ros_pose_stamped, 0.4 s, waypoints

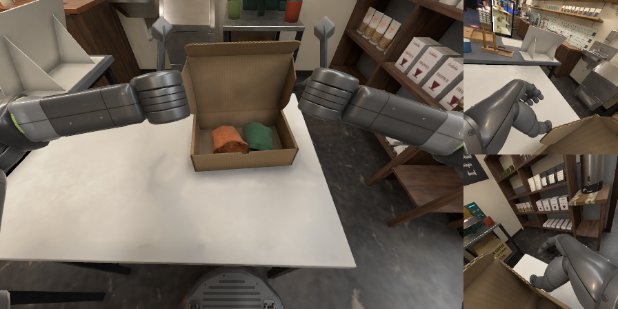R 599 -205 161, 80 24 -55, 29 -96 0, 49, tips 15 15 124, 21 79 125, 4 79 126, -12 80 122, -28 82 109. L 572 178 161, 80 -15 -59, -18 -98 0, 49, tips 15 -15 124, 21 -79 126, 4 -79 125, -13 -80 122, -27 -82 109. Base. Head 0 43. Camera 147 0 423, 62 0 -78, 0 -100 0
right_pose: {position: {x: 0.5994, y: -0.2049, z: 0.1615}, orientation: {x: -0.872, y: -0.132, z: -0.467, w: 0.069}}
right_gripper: {position: 0.0487}
right_thumb: {thumb_x: 0.0151, thumb_y: 0.0154, thumb_z: 0.1242}
right_index: {index_x: 0.0208, index_y: 0.0792, index_z: 0.1253}
right_middle: {middle_x: 0.0038, middle_y: 0.0790, middle_z: 0.1257}
right_ring: {ring_x: -0.0124, ring_y: 0.0799, ring_z: 0.1217}
right_little: {little_x: -0.0281, little_y: 0.0819, little_z: 0.1092}
left_pose: {position: {x: 0.5718, y: 0.1780, z: 0.1611}, orientation: {x: 0.886, y: -0.082, z: 0.454, w: 0.041}}
left_gripper: {position: 0.0490}
left_thumb: {thumb_x: 0.0148, thumb_y: -0.0153, thumb_z: 0.1243}
left_index: {index_x: 0.0207, index_y: -0.0792, index_z: 0.1258}
left_middle: {middle_x: 0.0038, middle_y: -0.0793, middle_z: 0.1252}
left_ring: {ring_x: -0.0127, ring_y: -0.0796, ring_z: 0.1217}
left_little: {little_x: -0.0275, little_y: -0.0817, little_z: 0.1089}
base: {forward: 0.0000, left: 0.0000, turn_left: 0.000}
head: {pan: 0.001, tilt: 0.752}

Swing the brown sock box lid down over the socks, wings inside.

right_pose: {position: {x: 0.5976, y: -0.1982, z: 0.1612}, orientation: {x: -0.872, y: -0.132, z: -0.467, w: 0.068}}
right_gripper: {position: 0.0514}
right_thumb: {thumb_x: 0.0152, thumb_y: 0.0132, thumb_z: 0.1242}
right_index: {index_x: 0.0207, index_y: 0.0794, index_z: 0.1253}
right_ring: {ring_x: -0.0124, ring_y: 0.0800, ring_z: 0.1217}
right_little: {little_x: -0.0280, little_y: 0.0821, little_z: 0.1091}
left_pose: {position: {x: 0.5696, y: 0.1694, z: 0.1608}, orientation: {x: 0.887, y: -0.083, z: 0.452, w: 0.041}}
left_gripper: {position: 0.0512}
left_thumb: {thumb_x: 0.0150, thumb_y: -0.0127, thumb_z: 0.1243}
left_index: {index_x: 0.0206, index_y: -0.0793, index_z: 0.1258}
left_ring: {ring_x: -0.0127, ring_y: -0.0797, ring_z: 0.1217}
left_little: {little_x: -0.0273, little_y: -0.0811, little_z: 0.1088}
base: {forward: 0.0002, left: -0.0008, turn_left: 0.000}
